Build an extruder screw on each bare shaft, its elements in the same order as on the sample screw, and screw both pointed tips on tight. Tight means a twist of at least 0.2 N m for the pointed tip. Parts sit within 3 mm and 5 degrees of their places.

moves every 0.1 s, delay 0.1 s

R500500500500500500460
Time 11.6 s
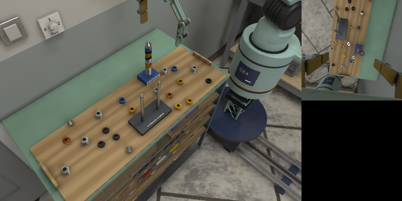C554 R511641431500600500431500572176e606497468

R500500500500500500460
R500500500500500500460
R500500500500500500460
R500500500500500500460
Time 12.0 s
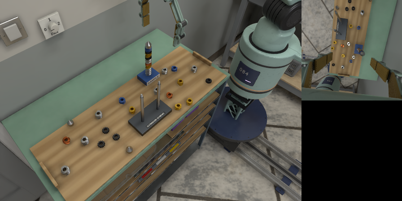C554 R511641431500600500431500572147e606497468

R500500500500500500460
R500500500500500500460
R500500500500500500460
R500500500500500500460
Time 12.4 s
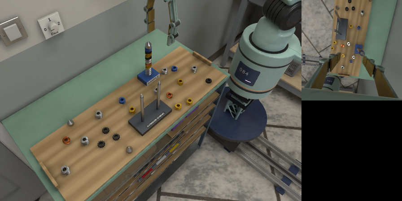C554 R511641431500600500431500572090e606497468

R500500500500500500460
hold
hold
hold
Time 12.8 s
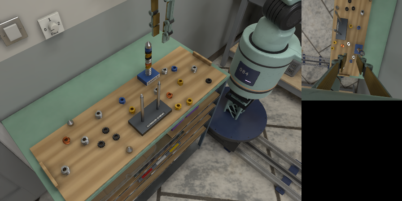C554 R511641431500600500430500572043e606497468

R499505497500499500500
R498514492500497500500
R497527485500494500500
R497537480500491500500
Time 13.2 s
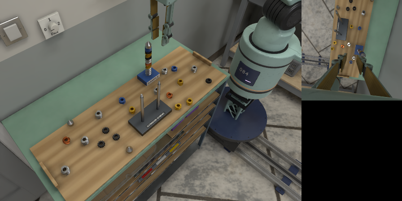C554 R511645428500600500428500570043e605498467

R497544479500489500500
R497548480499487500500
R498550483499486501500
R498551487499486501500
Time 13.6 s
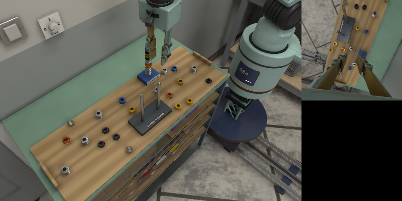C554 R509664420501600501418501557043e593504459

R499551492499489501500
R499552496499494501500
R500548498499497502500
R500542499
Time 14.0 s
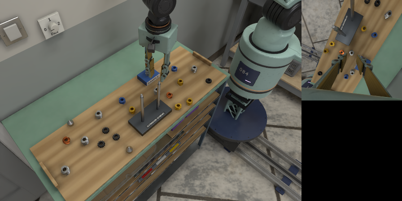C554 R509685417501600501411501545043e580512451

R500532500
R500521501
R500511501
hold
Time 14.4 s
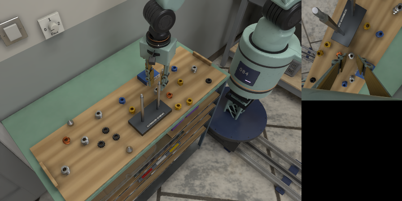C554 R509698417500600501410500545043e572518447

R500501500
hold
hold
R501507500
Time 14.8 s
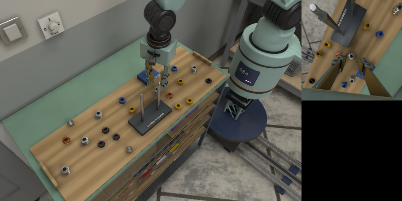C554 R509698416500600500410499545043e571518447

R501518500
R501524499500501499500
R501521499
R501512500
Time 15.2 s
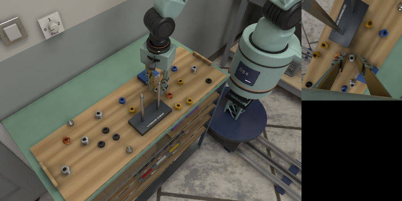C554 R509706416501600501411500545043e567521445

R500505500
hold
R500499500499500501479
R500500500
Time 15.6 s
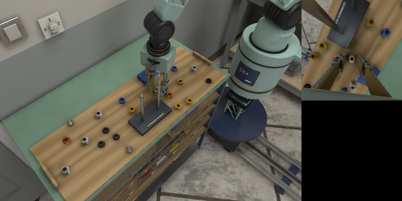C554 R509708416500600500411500545043e565523444

R500500500500500500500
hold
R500500500
hold
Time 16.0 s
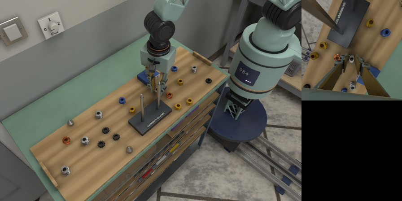C554 R509708416500600500411500545028e565523444

R500500500500500500492
R500493500500501500500
R500481500500503500500
R500465499500505500500
R500453496500506500500
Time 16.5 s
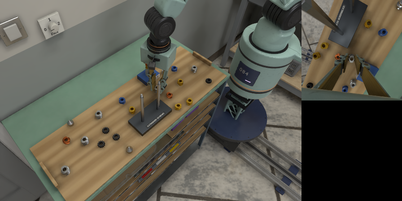C554 R509702416500600500412500548028e567521445

R501446491500507499500
R500445486500508499500
R499446483501508499500
R500446481501507499500
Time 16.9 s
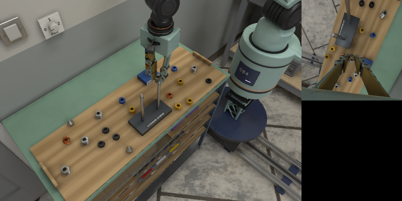C554 R509680412499600500418500557028e581511450

R500446479500507499500
R500447477500509499500
R500461471500509499500
R501482462500508499500
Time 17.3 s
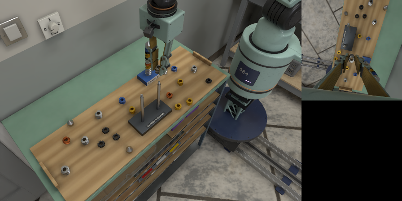C554 R510657403499600500426499567028e593505452

R500498464500505499500
R500503473499503499500
R500502486498502500500
R499501494
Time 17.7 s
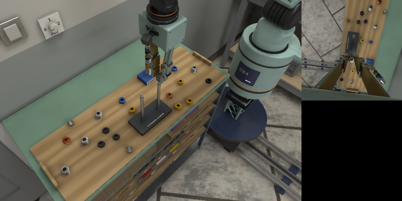C554 R510655390500600501430499572028e592507445

hold
hold
R500501501
R500507501500501500500
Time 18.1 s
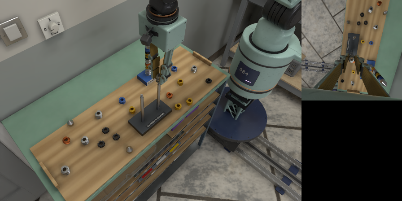C554 R510656389500600500431500572028e592507445

R500513500
R500518500500501500500
R500520500
R500527500
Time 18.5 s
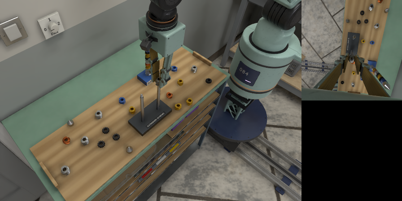C554 R510662390500600500432500573028e590509444

R500536500
R500545500
R500550500
R500550500500499501500
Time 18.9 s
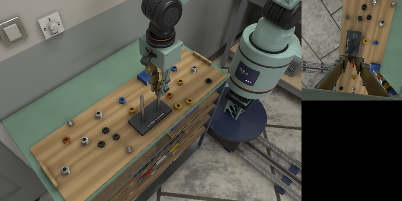C554 R510678390501600500432500573028e583514439

R500548500
R501541500
R501534500
R500523500
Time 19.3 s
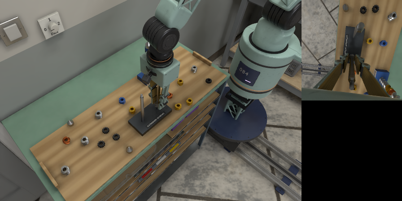C554 R510697390500600501431500573028e573522432

R500514500499500500513
R501506501
R500502500
R500500500
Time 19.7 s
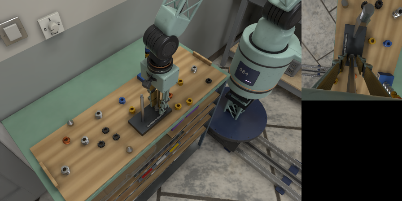C554 R510703390500600500431500573041e570525430

hold
hold
R506494506
R514487514
R521479526
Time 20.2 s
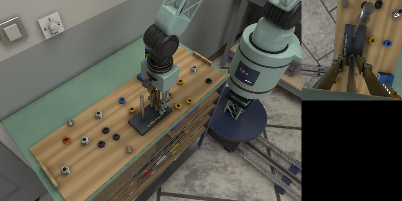C554 R511702390500600500431500573041e570524431

R522477536500499500500
R516483546
R507491552501498499500
R502498556
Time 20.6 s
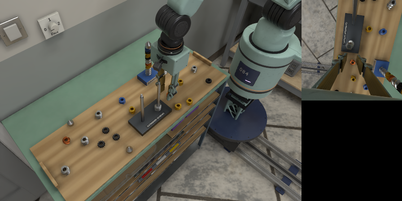C554 R519694405499600499431500572042e580515442

R501499557502498499500
R501502557502498499500
R500505555502498499500
R500509550
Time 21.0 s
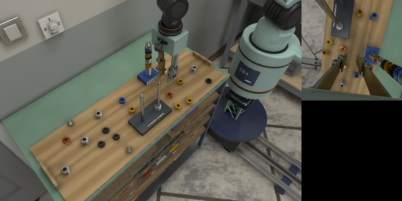C554 R519693428500600498428501570042e580511455

R500511543502498500500
R500510531
R501508519
R500504508
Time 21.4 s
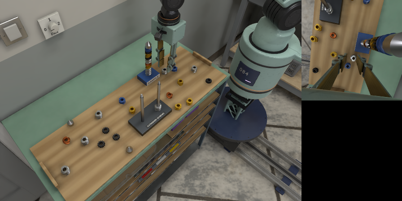C554 R519697446500600498427501568042e577511465

hold
hold
hold
R499512501
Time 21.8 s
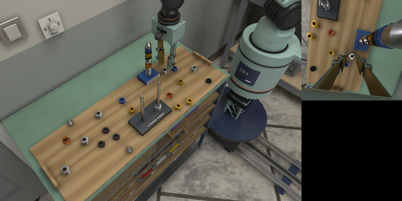C554 R520698448500600499427500568042e576511465

R499523501
R499525500
R501517500
R501509500
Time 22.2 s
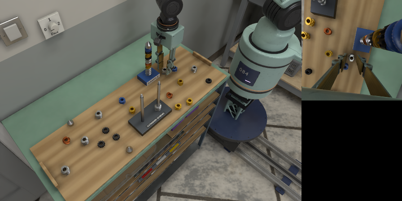C554 R519705448500600500427500568042e569515463

hold
hold
R500499500500500500480
hold
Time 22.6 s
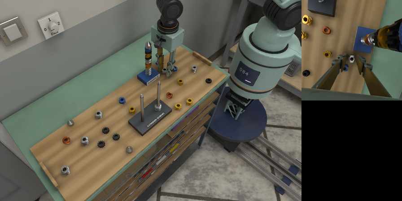C554 R519708448500600500427500568042e568516462

hold
hold
hold
hold
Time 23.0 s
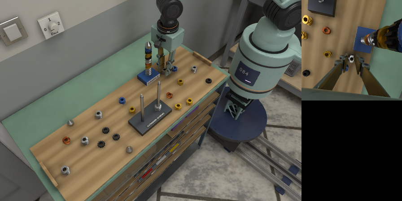C554 R519708448500600500427500568028e568516462

R500498500500500500492
R500490499
R501479496
R503468486
R506461475
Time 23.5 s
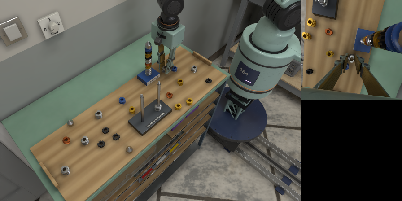C554 R520702447500600500427500568028e571514463

R508459467501501499500
R508460464500501499500
R505460463499501499500
R502460462
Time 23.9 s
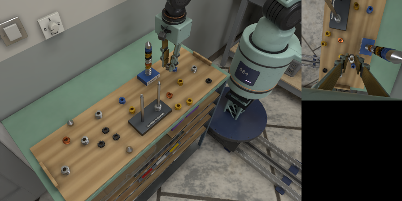C554 R523684434499600501428498569028e587506460

R498462462498501498500
R493463461499501498500
R486465461499501499500
R482467460499501499500
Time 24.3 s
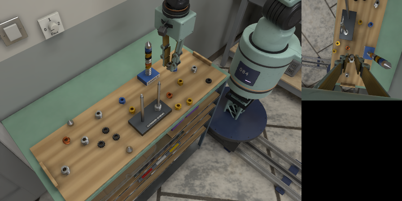C554 R521668418500600501429499570028e597502457

R478470459
R478475458498501500500
R481485459
R487494462499501501500
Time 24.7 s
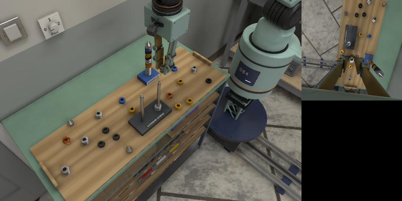C554 R513656401500600501430500571028e596504452

R492500470
R496502480
R498502491
R499501498498500500500
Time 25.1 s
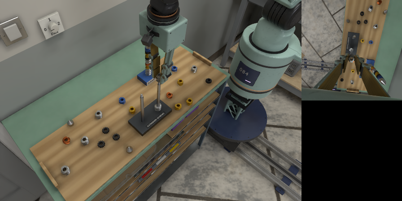C554 R510656390500600502430499572028e592507445

R499500500
hold
R500501500
R500506501500501500500
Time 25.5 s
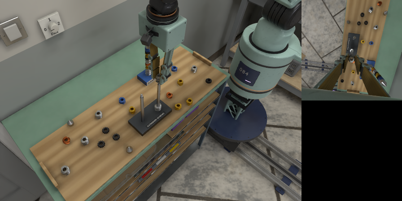C554 R510656389500600500430500572028e592507445

R500512501
R499516500500501500500
R500517500
R500523500
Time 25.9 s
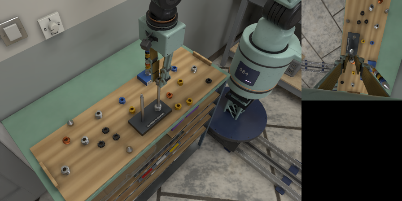C554 R510661390500600500431500573028e590509444

R500530500
R500539500
R500545500500499500500
R500545500
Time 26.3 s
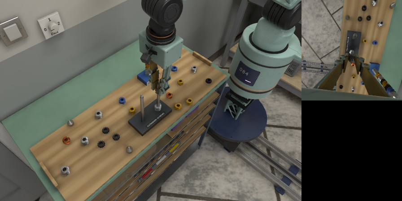C554 R510675390501600500431500573028e584513440

R500542500499499501500
R500535500
R500528500
R500520500
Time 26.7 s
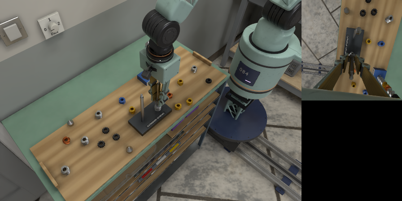C554 R510692390500600500430500572028e576520434

R500512500500499501513
R500505500
R500502500500500500500
hold
